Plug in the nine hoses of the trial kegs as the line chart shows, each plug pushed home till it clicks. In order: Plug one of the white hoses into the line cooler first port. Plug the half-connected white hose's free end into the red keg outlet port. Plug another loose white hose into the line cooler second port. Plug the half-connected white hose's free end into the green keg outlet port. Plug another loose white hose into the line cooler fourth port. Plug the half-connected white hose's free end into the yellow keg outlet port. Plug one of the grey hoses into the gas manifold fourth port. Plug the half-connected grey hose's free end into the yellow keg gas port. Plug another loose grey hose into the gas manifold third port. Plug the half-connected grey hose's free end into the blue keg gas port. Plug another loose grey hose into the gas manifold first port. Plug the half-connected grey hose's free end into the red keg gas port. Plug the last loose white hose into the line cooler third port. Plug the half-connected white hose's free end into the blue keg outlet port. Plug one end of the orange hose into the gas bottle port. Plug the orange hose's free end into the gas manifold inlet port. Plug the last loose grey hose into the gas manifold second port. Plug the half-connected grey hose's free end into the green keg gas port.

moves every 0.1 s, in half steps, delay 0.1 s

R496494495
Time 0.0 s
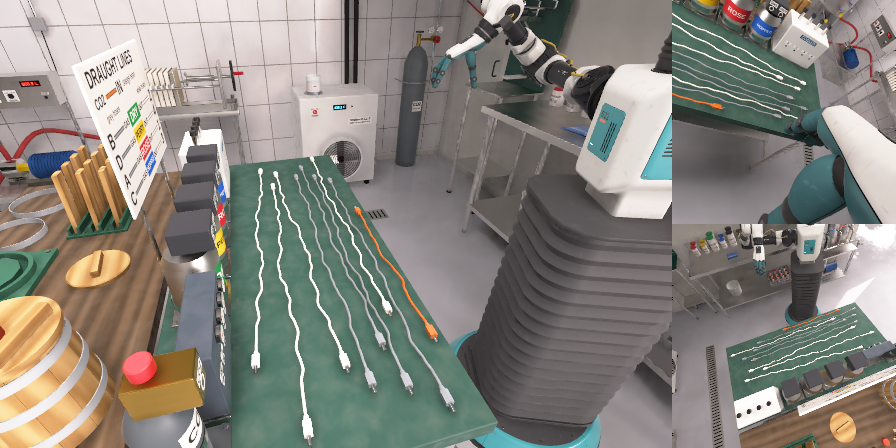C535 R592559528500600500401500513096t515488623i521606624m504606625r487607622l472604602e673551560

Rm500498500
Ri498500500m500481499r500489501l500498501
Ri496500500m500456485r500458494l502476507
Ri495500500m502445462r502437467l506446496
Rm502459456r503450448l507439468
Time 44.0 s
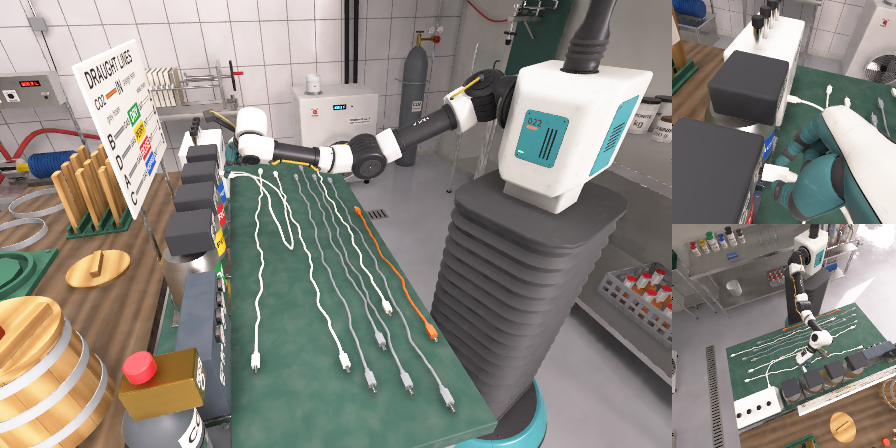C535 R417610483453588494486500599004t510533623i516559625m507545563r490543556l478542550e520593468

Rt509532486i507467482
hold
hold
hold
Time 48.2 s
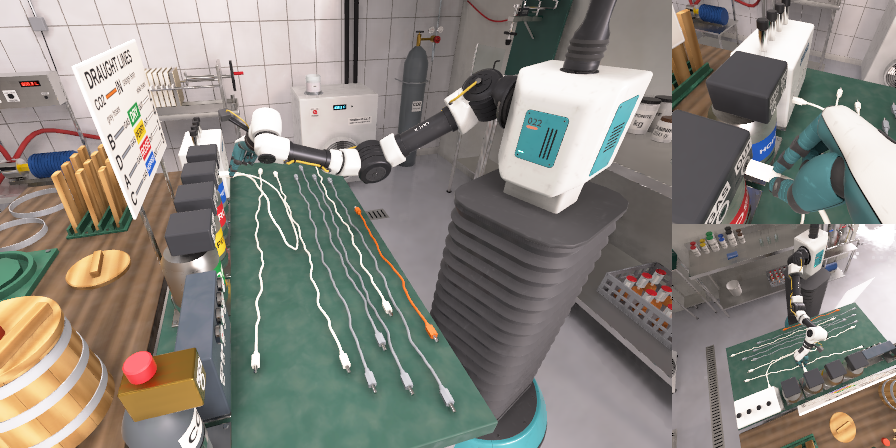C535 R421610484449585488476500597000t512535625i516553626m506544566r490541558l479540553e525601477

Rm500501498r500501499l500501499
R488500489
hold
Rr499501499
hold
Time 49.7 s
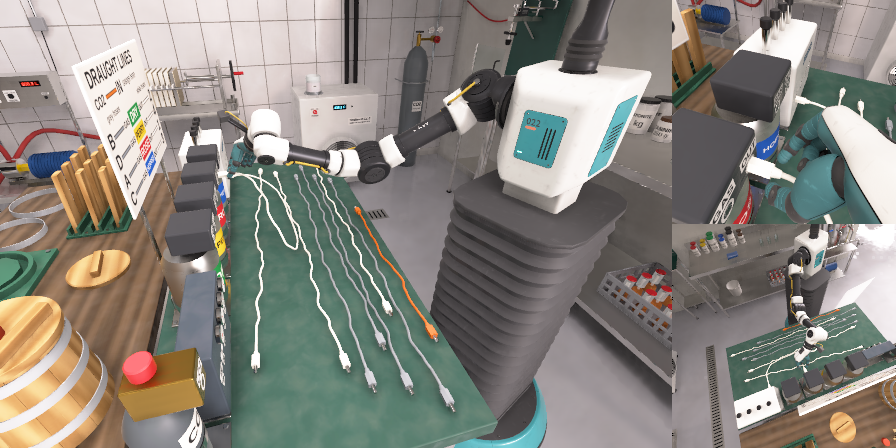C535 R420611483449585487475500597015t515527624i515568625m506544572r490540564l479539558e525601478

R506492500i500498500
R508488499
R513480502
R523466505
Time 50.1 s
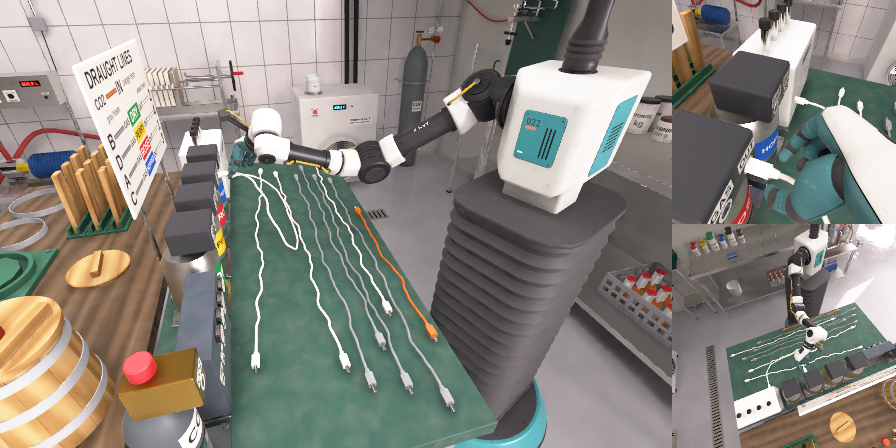C535 R421610483449585487475500597015t515526624i515568625m506544574r490540566l478539559e525602478

R537454509i500501500
R552448512502498499500i500501500
R563452511505496496500i499500500
R558466511510488493500i500499500
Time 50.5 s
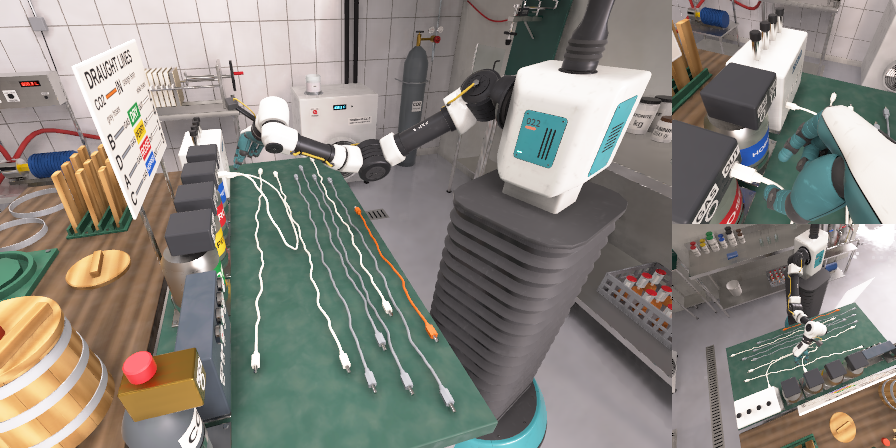C535 R427602485449585487475500597016t515526624i515569625m506544574r490540566l478539559e527602484

R548484505517480488500
R540496502522476484500
R540498500524474484500
R538498500526474483500
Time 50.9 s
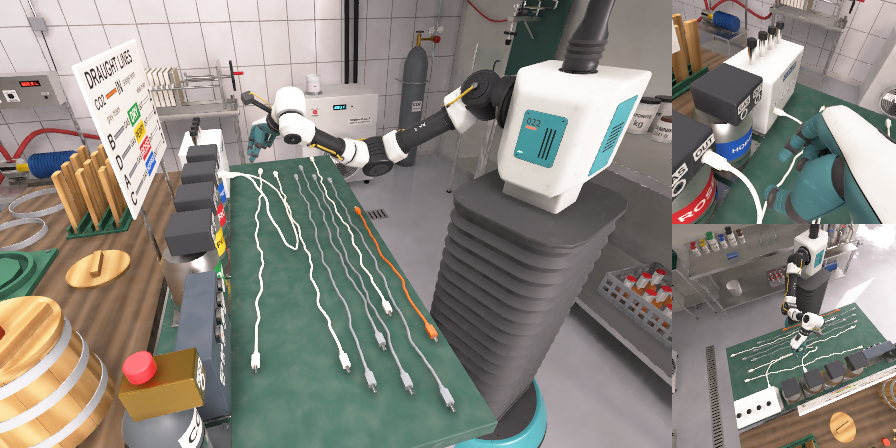C535 R438599487456589491463491593016t515526624i515568625m506544574r490540566l478539559e530604493

R535498499522476484500
R527500500517482488500
R519498500512490492500
R510496499505496496500
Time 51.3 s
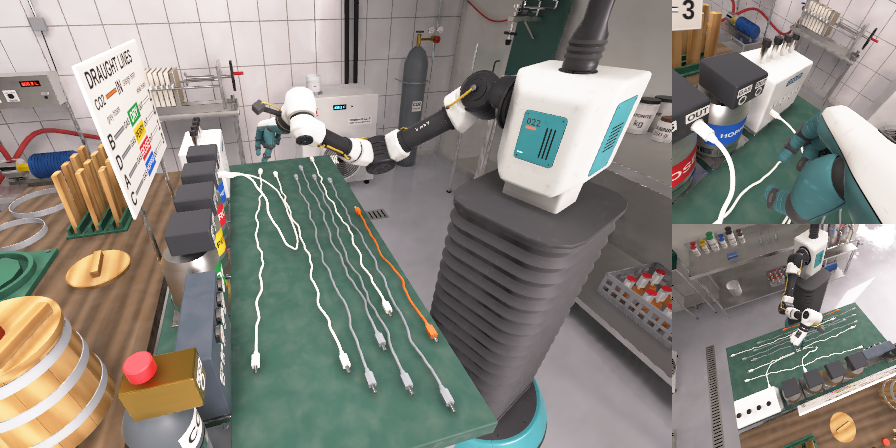C535 R445599488467594499447482583016t515526624i515568625m506544574r490540566l478539559e533604498

hold
hold
hold
B500499500
B499496500
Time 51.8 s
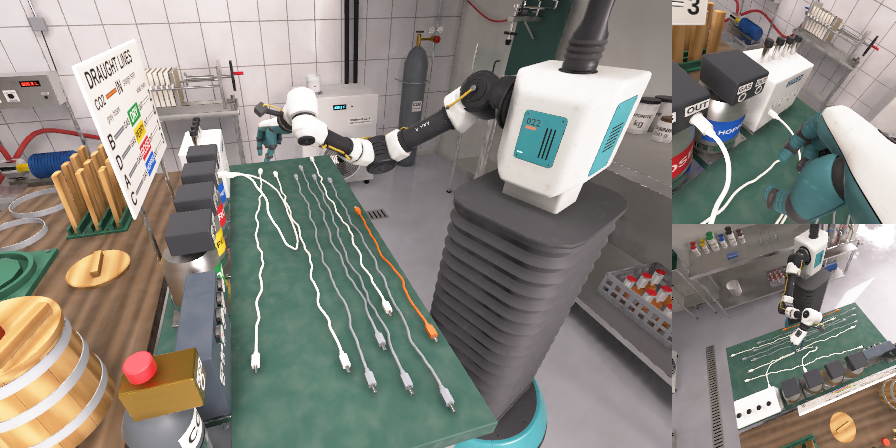C535 R446599488468595501445481582016t515526624i515568625m506544574r490540566l478539559e533605498

B497493500
B495489500
R503498503 B494484500
B492480500
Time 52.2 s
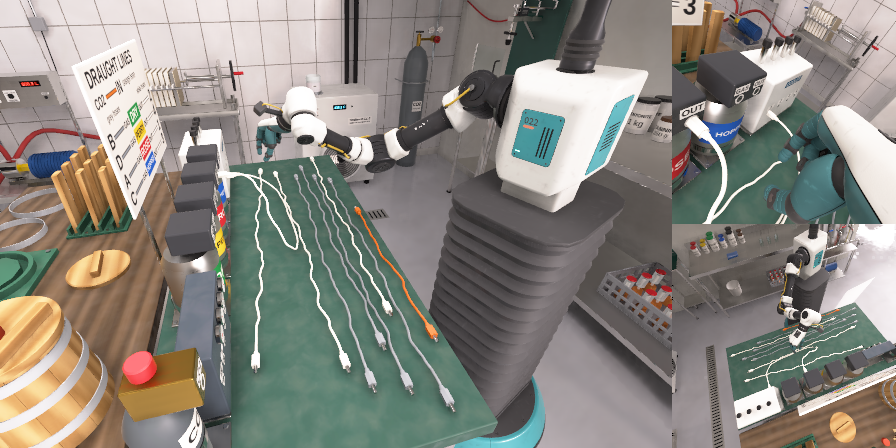C535 R445599490468595501446481582016t515526624i515568625m506544574r490540566l478539559e533604501

B491477500
B490474500
B488470499
B487468499
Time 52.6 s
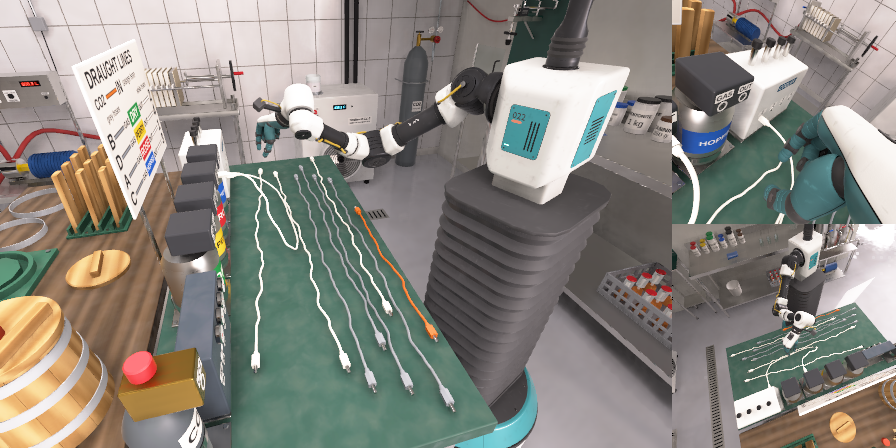C535 R443600500468595501446481582016t515526624i515568625m506544574r490540566l478539559e530604511

B486465500
B485463500
B484460500
B484459500
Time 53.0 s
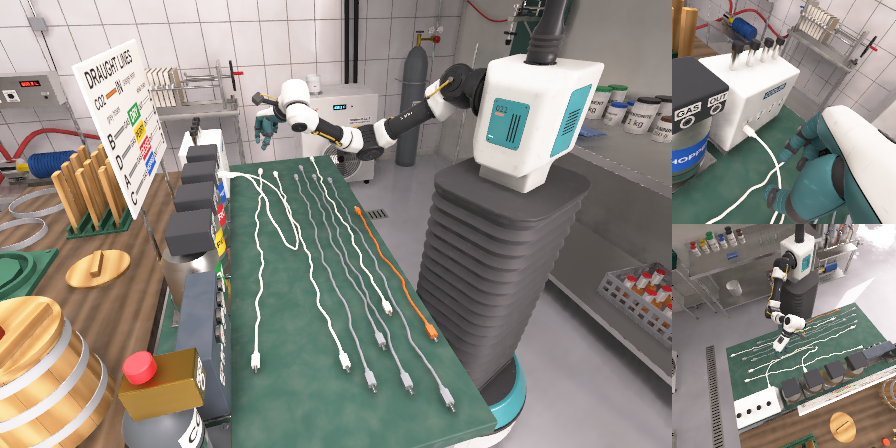C535 R439599516468595501446481582016t515526624i515568625m506544574r490540566l478539559e527604527

B483457500
B483456499
B482455499
B482455500
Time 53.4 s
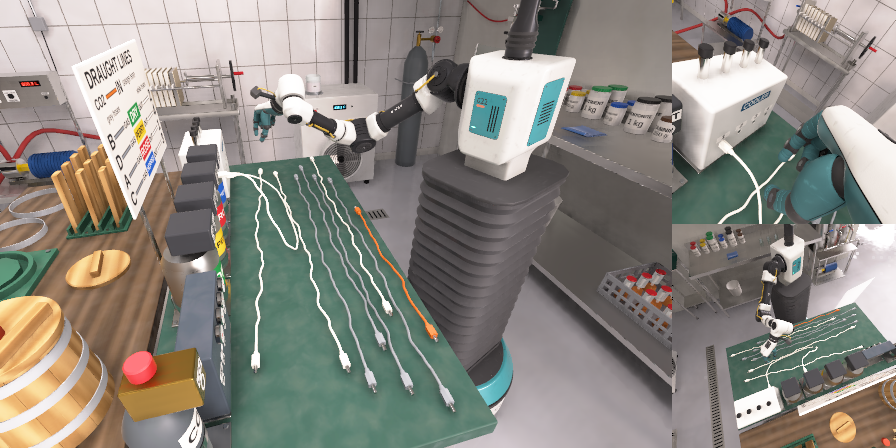C535 R434600534468595501446481582016t515526624i515568625m506544574r490540566l478539559e522605545

B482455500
B483456499
B483457499
B484458500
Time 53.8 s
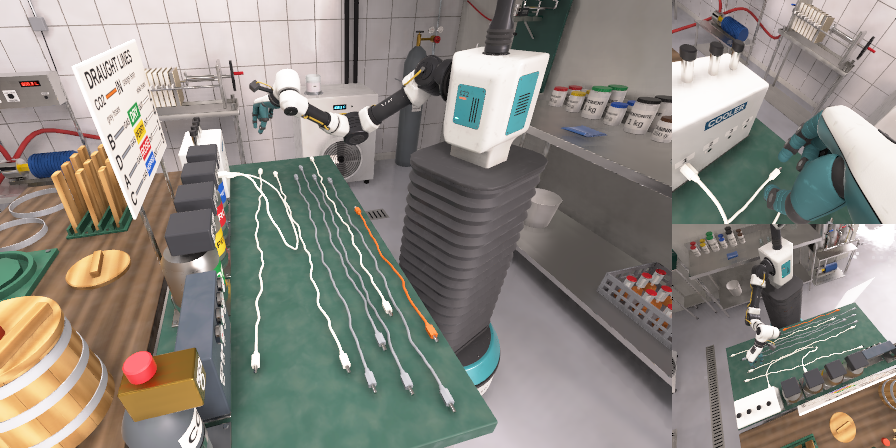C535 R429600555468595501446481582016t515526624i515568625m506544574r490540566l478539559e517605565

B484459500
B484461500
B485463500
B487466500
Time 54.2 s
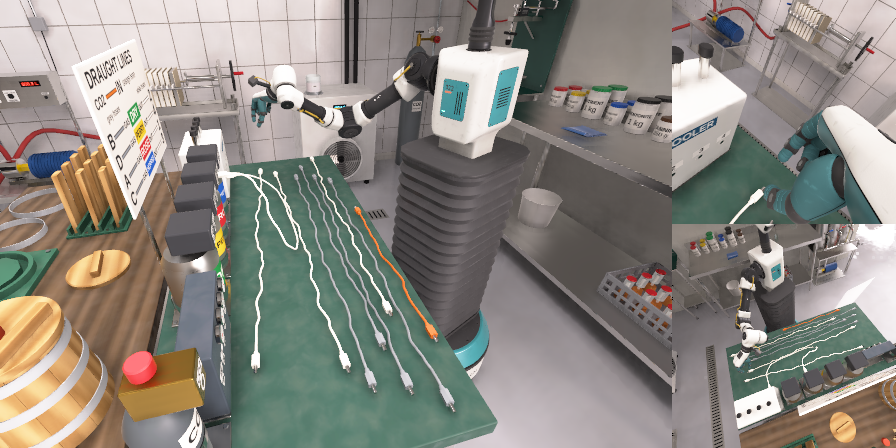C535 R424600573468595501446481582016t515526624i515568625m506544574r490540566l478539559e512605583

B488469499
B489472500
B490475500
B491478500
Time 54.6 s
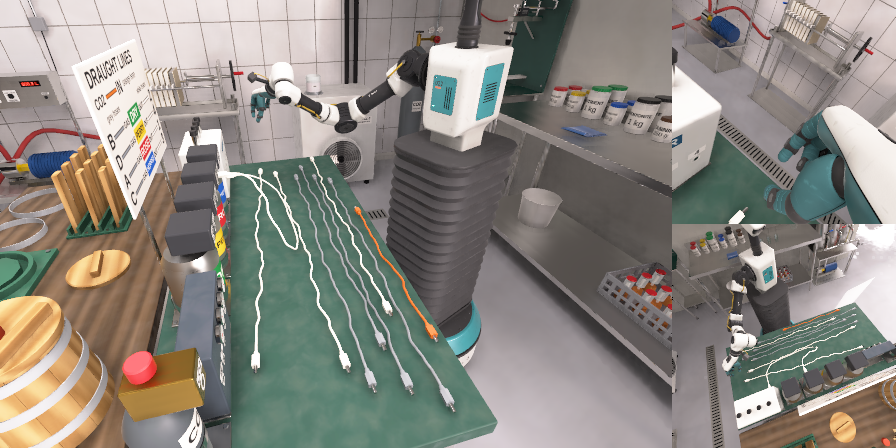C535 R421600587468595501446481582016t515526624i515568625m506544574r490540566l478539559e509605597

B493482500
B495486500
B496490500
B497494500
